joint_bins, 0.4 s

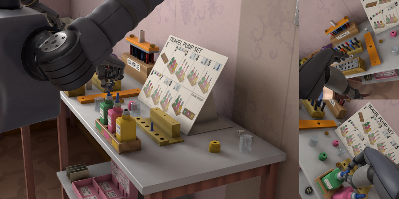R joints 122 4 -117 128 -120 69 -58, 397 49 971, 8 2 -100, 98 19 8, 0, tips 14 37 124, 16 57 126, 7 45 63, -10 42 56, -22 42 51. L joints 0 73 35 130 77 -96 29, 397 395 1080, 0 0 -100, -100 0 0, 96, tips 15 12 123, 21 -106 124, 4 -106 125, -13 -107 122, -28 -104 102. Torso joints 670. Base. Camera -428 -1013 1413, 65 68 -34, 73 -68 1

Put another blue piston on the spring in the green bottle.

128 128 128 128 128 128 128 21 128 124 128 127 133 127 128 128 131 128 125 131 129 126 130 128 128 128 128 128 128 128 255 128 128 128 128 128 128 128 128 128 128 128 128 128 128 128 128 128 128 128
